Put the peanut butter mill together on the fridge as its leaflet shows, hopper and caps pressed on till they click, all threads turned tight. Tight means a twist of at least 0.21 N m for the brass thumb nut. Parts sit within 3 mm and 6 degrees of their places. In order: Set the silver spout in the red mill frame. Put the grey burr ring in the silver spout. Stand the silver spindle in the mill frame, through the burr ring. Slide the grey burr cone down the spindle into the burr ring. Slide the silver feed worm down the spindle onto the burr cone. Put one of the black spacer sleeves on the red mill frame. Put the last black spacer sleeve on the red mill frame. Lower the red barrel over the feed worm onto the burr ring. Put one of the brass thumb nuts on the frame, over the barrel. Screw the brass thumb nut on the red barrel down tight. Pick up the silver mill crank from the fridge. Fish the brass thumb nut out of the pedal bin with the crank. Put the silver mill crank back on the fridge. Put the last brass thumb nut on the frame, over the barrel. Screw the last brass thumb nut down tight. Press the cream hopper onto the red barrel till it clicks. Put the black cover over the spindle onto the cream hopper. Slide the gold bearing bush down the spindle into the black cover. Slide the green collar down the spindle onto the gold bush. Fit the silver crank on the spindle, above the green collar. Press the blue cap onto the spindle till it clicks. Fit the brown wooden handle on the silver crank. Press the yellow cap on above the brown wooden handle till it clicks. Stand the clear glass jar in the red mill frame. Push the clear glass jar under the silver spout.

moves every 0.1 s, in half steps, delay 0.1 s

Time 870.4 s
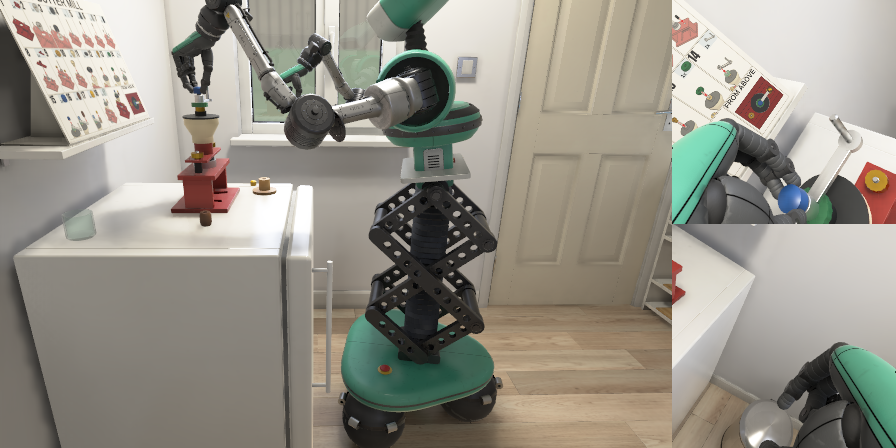C521 R462539629501599485400500496017t515524624i515570625m507543574r490541566l479539560e523542694 L415521539496600503588505453014t516469624i524439625m506440625r490457556l478459551e486535495

L502530499500500500500
L497528500
hold
hold
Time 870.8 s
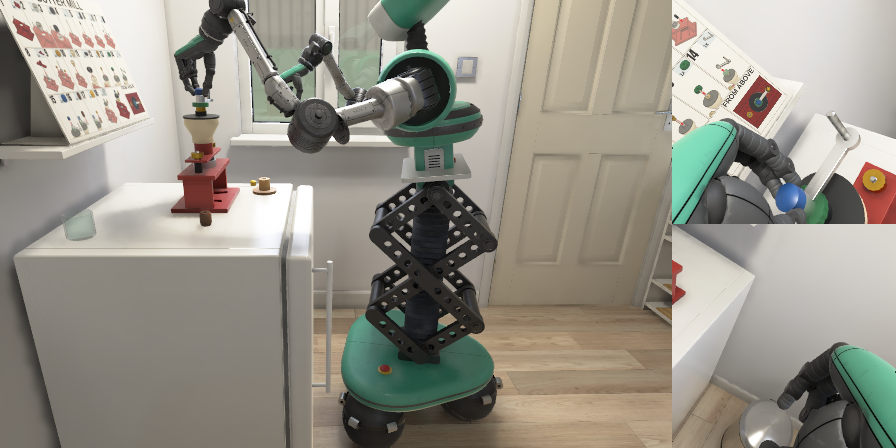C521 R462539629501599485400500496017t515524624i515570625m507543574r490541566l479539560e523542694 L416522539494600503588507453014t516469624i524439625m506441624r490457556l478459551e487536494

L497512500
L497502500
L497496500
L499492498
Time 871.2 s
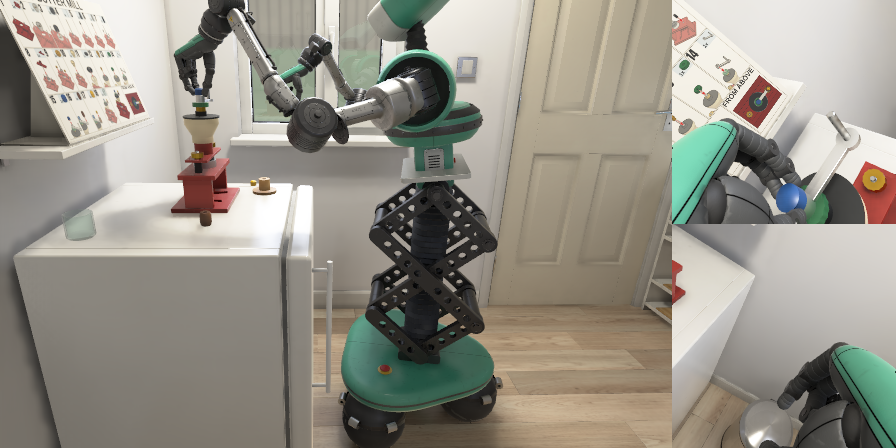C521 R462539629501599485400500496017t515524624i515570625m507543574r490541566l479539560e523542694 L415522539496600503588505453014t516469624i524439625m506441625r490457556l478459551e486535495

L500492500
hold
hold
hold
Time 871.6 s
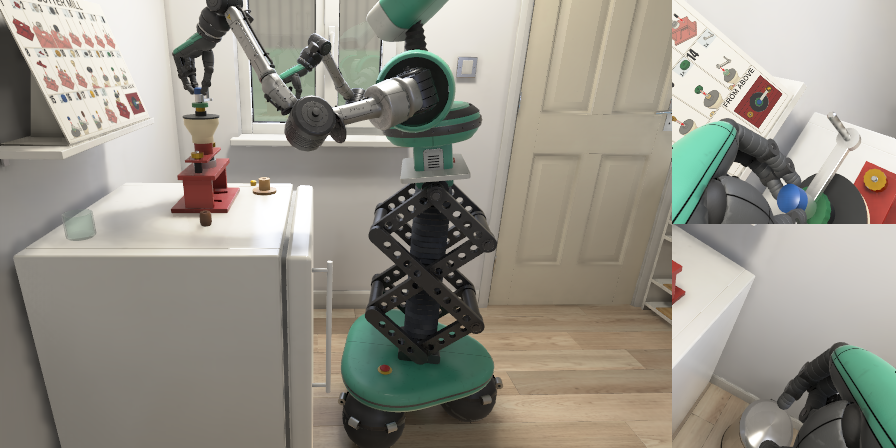C521 R462539629501599485400500496017t515524624i515570625m507543574r490541566l479539560e523542694 L415521539496600503588505453014t516469624i524439625m506441625r490457556l478459551e486535495

L502500499
L502502499
hold
L501500502
hold
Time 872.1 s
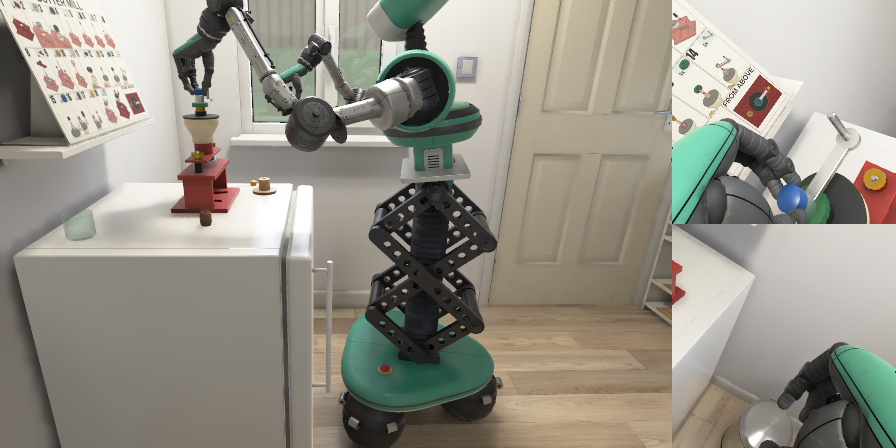C521 R462539629501599485400500496017t515524624i515570625m507543574r490541566l479539560e523542694 L415521539496600503588505453014t516469624i524439625m506441625r490457556l478459551e486535495

hold
hold
Lt501489497i499506498m500505498
Lt500501500i500501500m500501500
Li500499500m500499500
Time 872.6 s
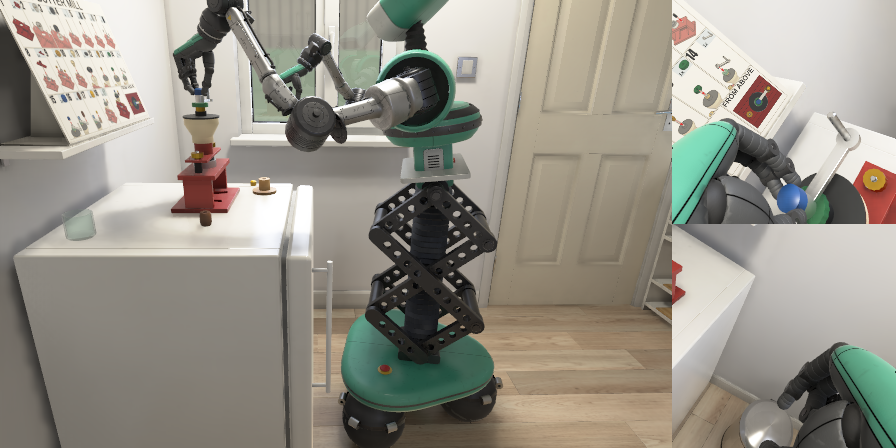C521 R462539629501599485400500496017t515524624i515570625m507543574r490541566l479539560e523542694 L415521539496600503588505453015t516470624i524439625m506440625r490457556l478459551e486535495

Lt500501500i500498500m500498500
Lt500501500i500497500m500497500
Lt500502500i500497500m500497500
Lt500508500i500490500m500489500r500502503l500500502
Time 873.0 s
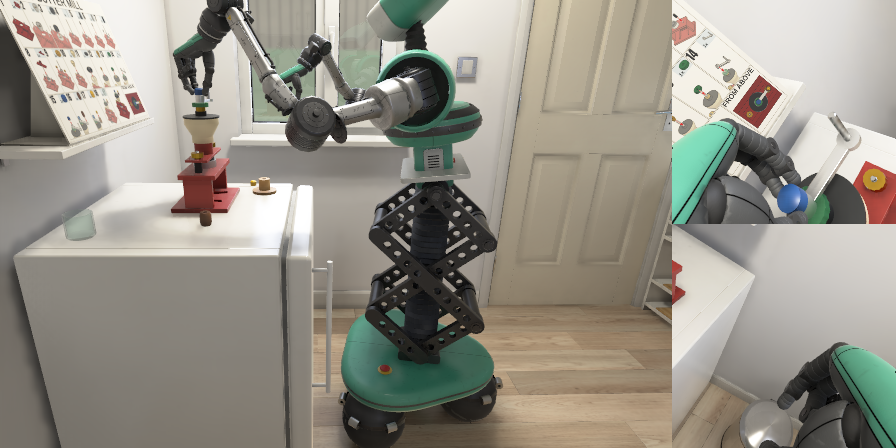C521 R462539629501599485400500496017t515524624i515570625m507543574r490541566l479539560e523542694 L415521539496600503588505453020t516472624i524436626m506438625r490457556l478459551e486535495

L500496500t499511500i499488500m500486500r500501503l500501503
L500480500t499508500r500502507l501502506
L500464497r500501504l500501504
L502464486m500499500
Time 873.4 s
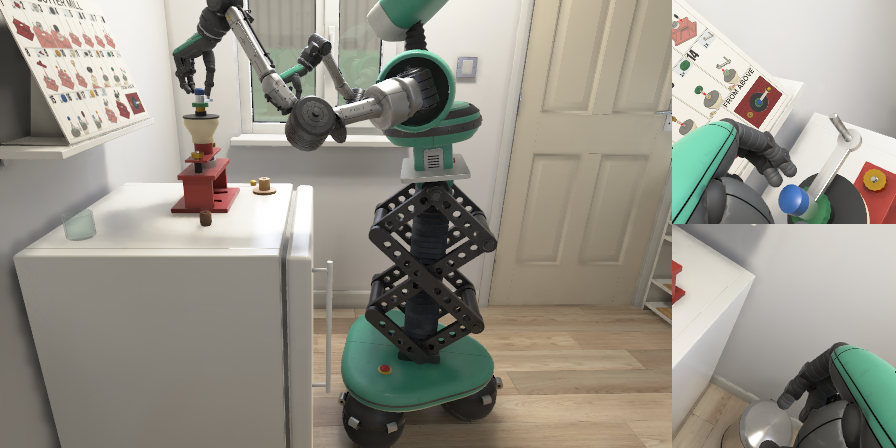C521 R462539629501599486400500496017t515524624i515570625m507543574r490541566l479539560e523542694 L415519539496600503588505453042t515481624i524425626m506424625r490459561l478460555e485533496

L502476468r500500502l500500502
L504494441
L506510421r500500502
L509532409r500500502l501500502
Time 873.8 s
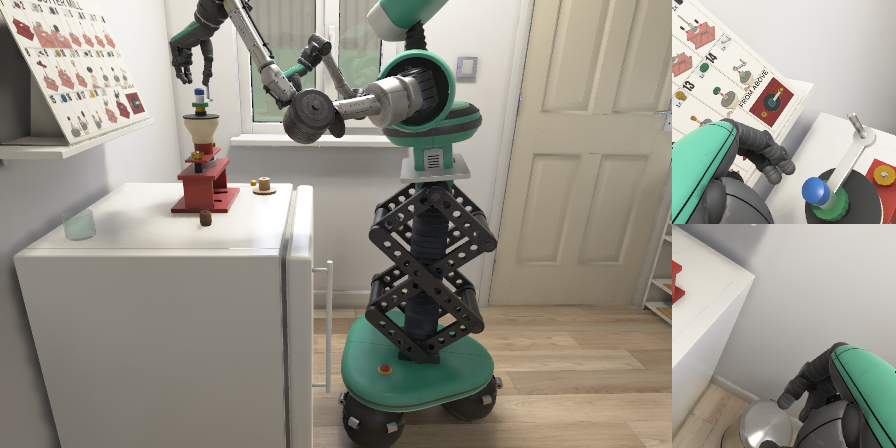C521 R462539629501599485400500496017t515524624i515570625m507543574r490541566l479539560e523542694 L416516531496600503588505453043t515482624i523424626m506424625r490459564l478460558e488532492

L512550409
L515570419500502500500
L517584435499504498500r500501501
L519596449498504497500
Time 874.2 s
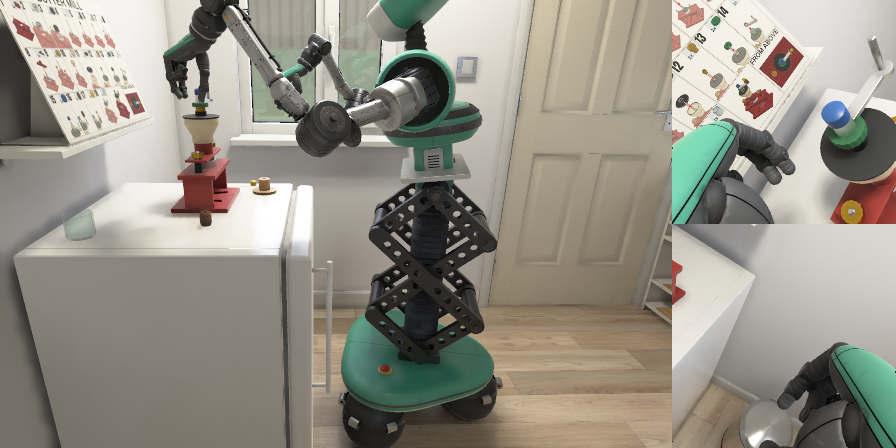C521 R462539629501599485400500496017t515524624i515570625m507543574r490541566l479539560e523542694 L418529512496600503588505452043t515482624i523424626m506424625r490459565l479460559e498539481

L517600461498504497500
L518604468498504497500
L517606474499506498500
L514606473499506498500
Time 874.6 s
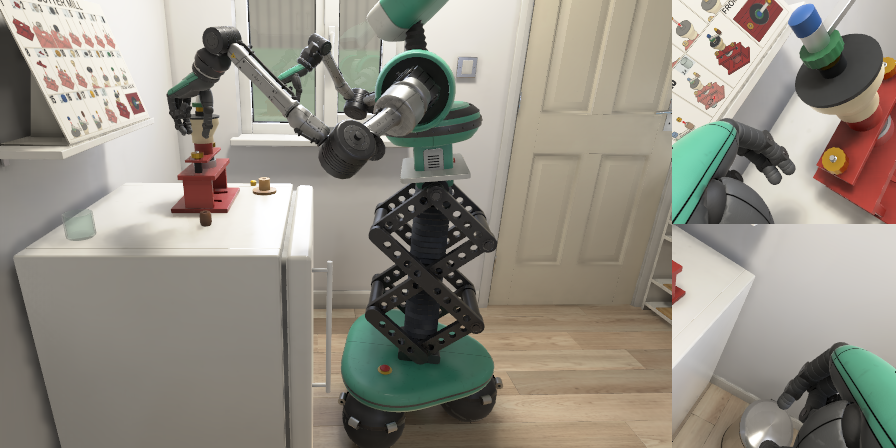C521 R462539629501599485400500496017t515524624i515570625m507543574r490541566l479539560e523542694 L422550505497600501586503449043t515482624i523424626m506424625r490460566l479460559e511548475

L514606473499506496500
L514604469499504496500
L513598464498504497500
L509582460499504498500
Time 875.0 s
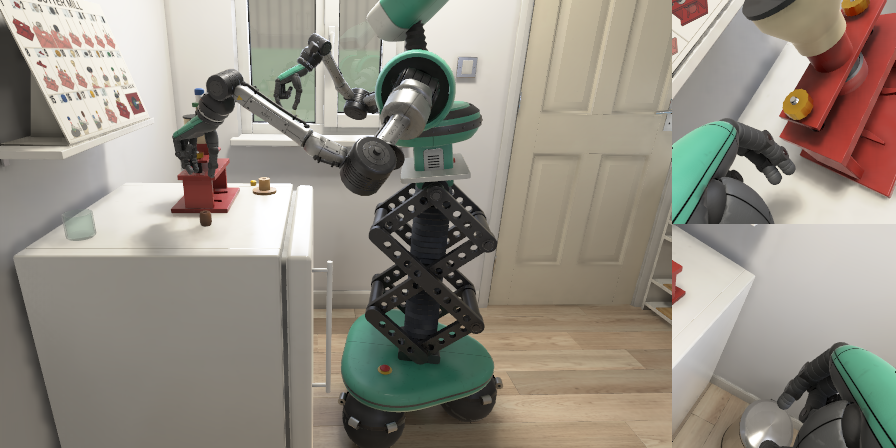C521 R462539629501599485400500496017t515524624i515570625m507543574r490541566l479539560e523542694 L425568500499600501585501447043t515482624i523424626m506424625r490460566l479460559e520555474

L506562462499504498500
L504536476
hold
hold
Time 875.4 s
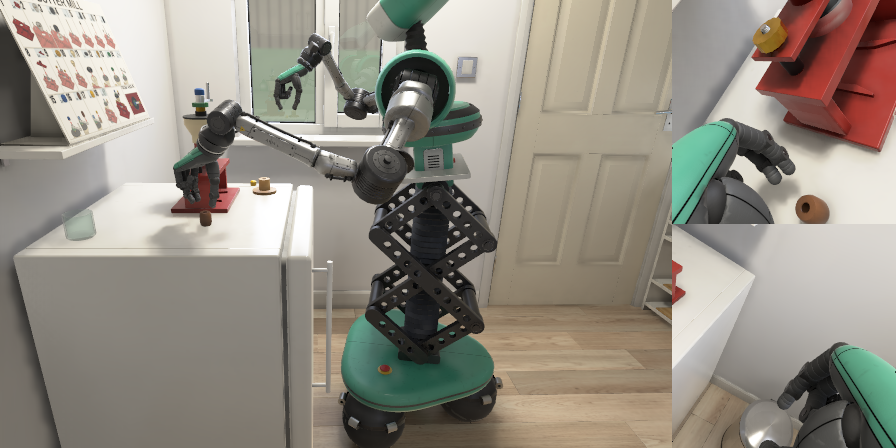C521 R462539629501599485400500496017t515524624i515570625m507543574r490541566l479539560e523542694 L426579493500600501583500445043t515482624i523424626m506424625r490460566l479460559e523557474

hold
hold
L500516500t500498500i500503500m500502500
L502532499t500494499i500504499
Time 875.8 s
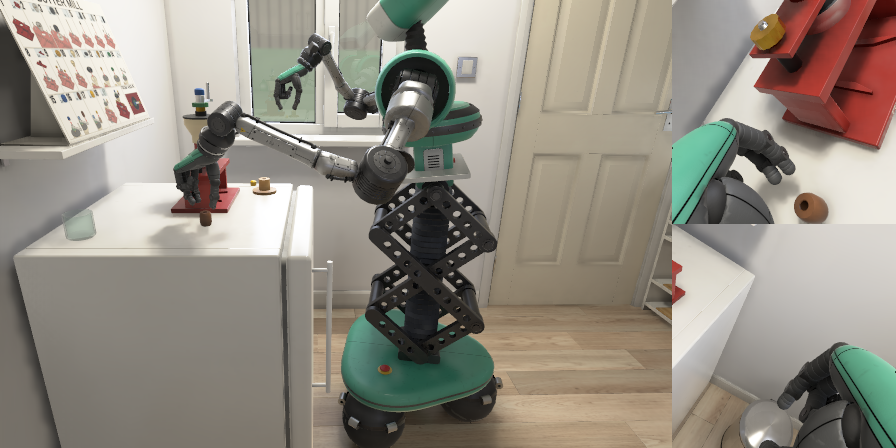C521 R462539629501599485400500496017t515524624i515570625m507543574r490541566l479539560e523542694 L426579494500600500583500445043t515482624i523424626m506424625r490460566l479460559e523557474

L502544499t500498500i500502500
L500542500498500501500t500494499i500503499m500503499
L500528500t500501500i500499500m500501500
hold
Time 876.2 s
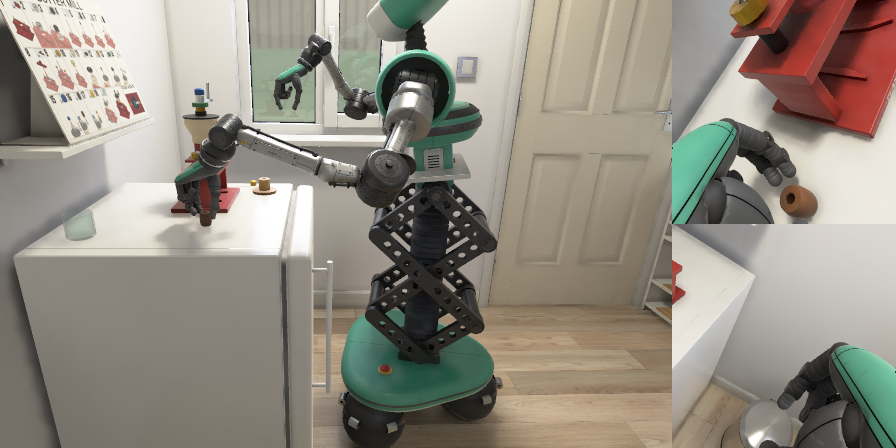C521 R462539629501599485400500496017t515524624i515570625m507543574r490541566l479539560e523542694 L426588493500600500583500445035t515477624i523428625m506427625r490460566l479460559e525560475

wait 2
Lt500499500i500502500m500502500
Lt500496500i500504500m500505500
hold
Li500504500m500505500
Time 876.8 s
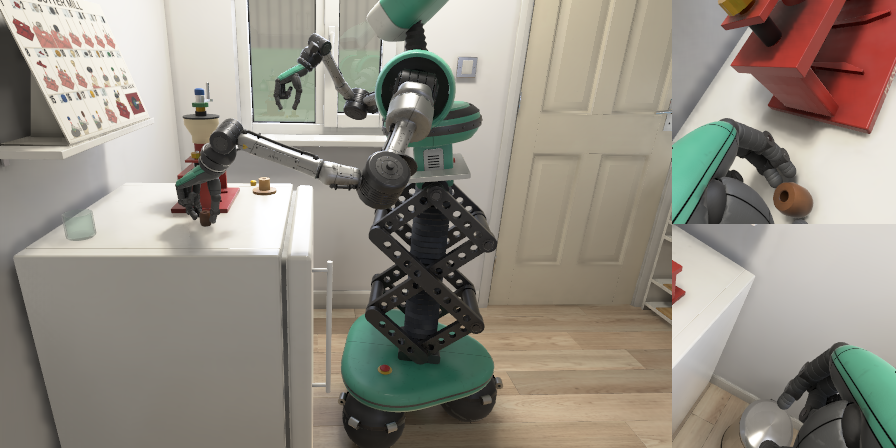C521 R462539629501599485400500496017t515524624i515570625m507543574r490541566l479539560e523542694 L426588493500600500583500445032t515477624i523429625m506430625r490460566l479460559e525560475

Lt500497500i500504500m500505500
Li500504500
Lt500497500i500504500m500505500
Lt500497500i500504500m500505500
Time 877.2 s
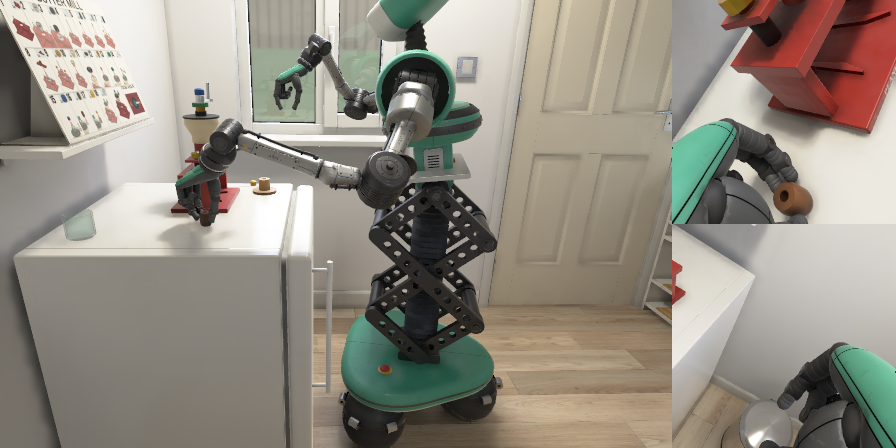C521 R462539629501599485400500496017t515524624i515570625m507543574r490541566l479539560e523542694 L426588493500600500583500445024t515474624i523434625m506436625r490460566l479460559e525560475

Lt500497500i500504500
Lt500501500i500504500m501500500
Lt500498500i500501500m500501500
Lt501493498i500502499m500503498r500500498l500500499
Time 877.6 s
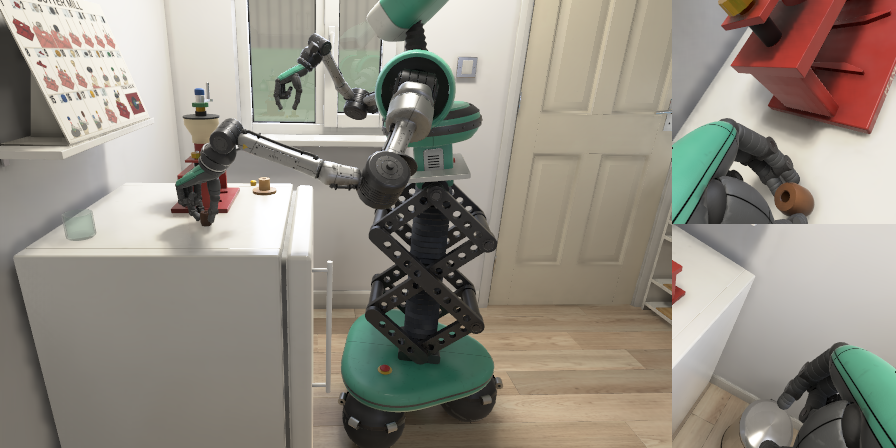C521 R462539629501599485400500496017t515524624i515570625m507543574r490541566l479539560e523542694 L426588493500600500583500445021t515474624i524437626m507438625r490460566l479460559e525560475

Lt501489498i499502499m499505498r500500497l500500497
Lt501492498m500503498
Lt500492498i499504499m500504499r500500497
L500494500r500500497l501499498
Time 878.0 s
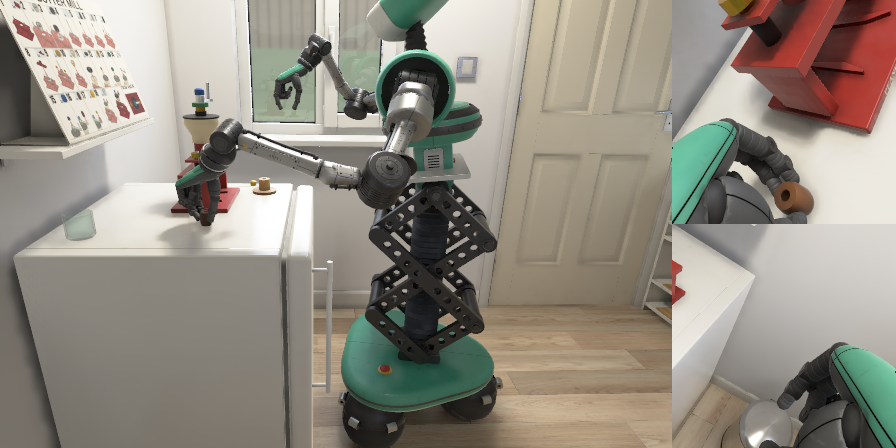C521 R462539629501599485400500496017t515524624i515570625m507543574r490541566l479539560e523542694 L426588493500600500583500445019t515471624i523436625m506439625r490460563l479460557e525560475

L500488500l501499498
L500482500i500505499r500500497l501499498
L501480502t500492498l500500498
L501484502m500505498r500499497l500500498
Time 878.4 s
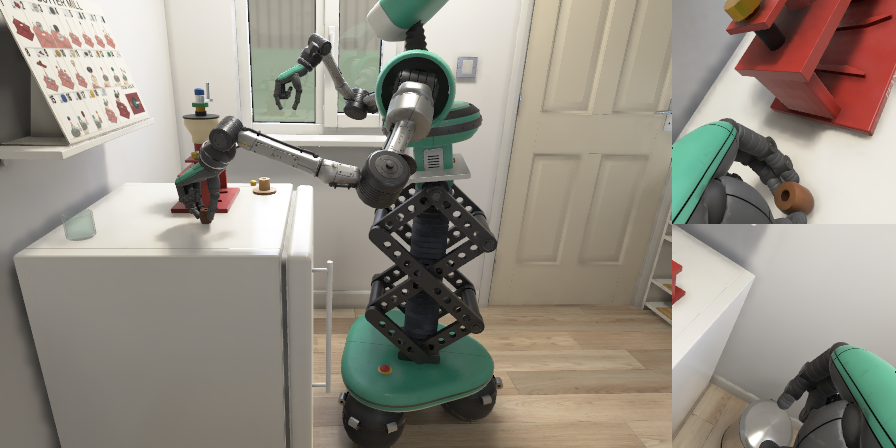C521 R462539629501599485400500496017t515524624i515570625m507543574r490541566l479539560e523542694 L426585493500600500583500445019t515472624i524437625m506439625r490460560l479459554e525559474

Lt500491498l500500498
Lr500499498l500499498
Lr500499498
Lt501490498
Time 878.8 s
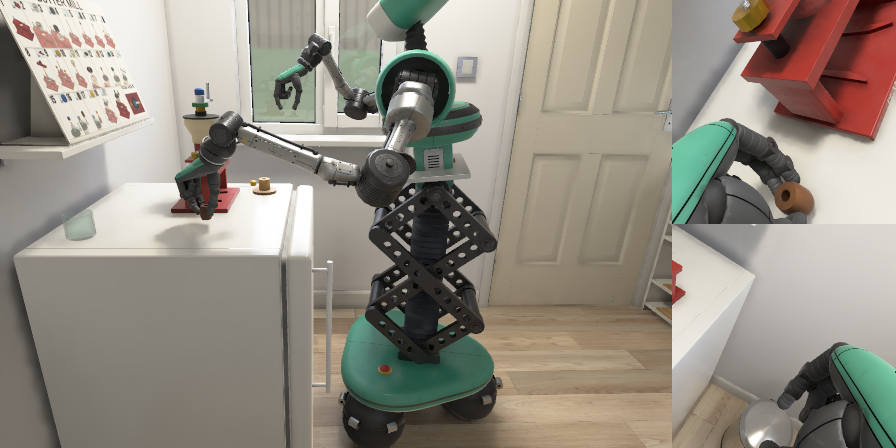C521 R462539629501599485400500496017t515524624i515570625m507543574r490541566l479539560e523542694 L426584494500600500583500445019t515472624i524437625m507439625r490459557l478459552e524559474

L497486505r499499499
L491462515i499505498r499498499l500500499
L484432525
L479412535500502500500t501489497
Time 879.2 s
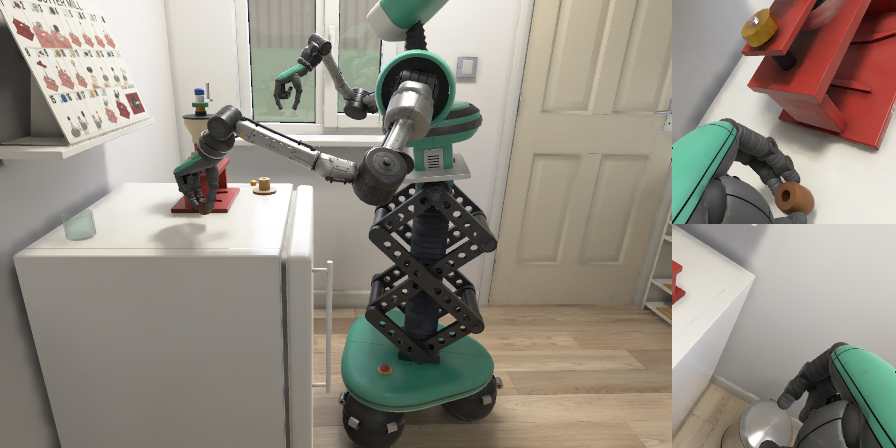C521 R462539629501599486400500496017t515524624i515570625m507543574r490541566l479539560e523542694 L424578496500600500583500445018t515471624i524437625m507439625r490457556l478458551e521557474

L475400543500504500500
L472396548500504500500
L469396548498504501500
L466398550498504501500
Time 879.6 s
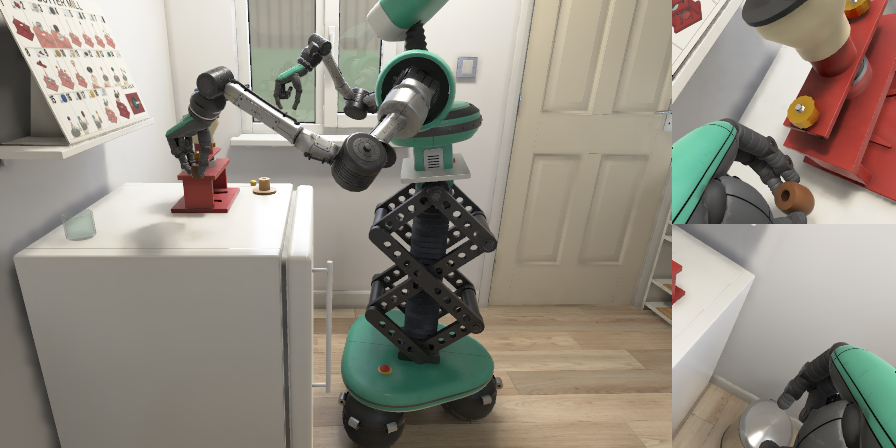C521 R462539629501599486400500496017t515524624i515570625m507543574r490541566l479539560e523542694 L419557505500600499582500443018t515471624i524437625m507439625r490457556l478458551e509549477

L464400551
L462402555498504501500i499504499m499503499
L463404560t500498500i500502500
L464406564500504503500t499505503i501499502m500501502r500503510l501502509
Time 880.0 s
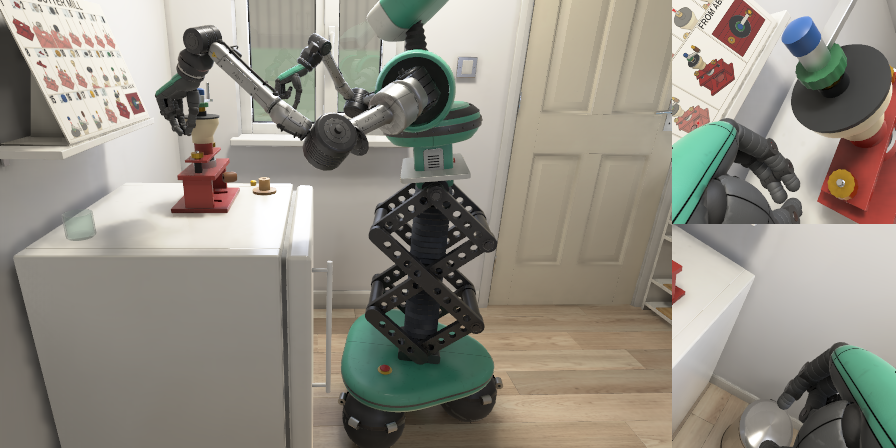C521 R462539629501599486400500496017t515524624i515570625m507543574r490541566l479539560e523542694 L411538516500600498580499440002t516461621i523443623m506445623r490457556l478458551e493540487

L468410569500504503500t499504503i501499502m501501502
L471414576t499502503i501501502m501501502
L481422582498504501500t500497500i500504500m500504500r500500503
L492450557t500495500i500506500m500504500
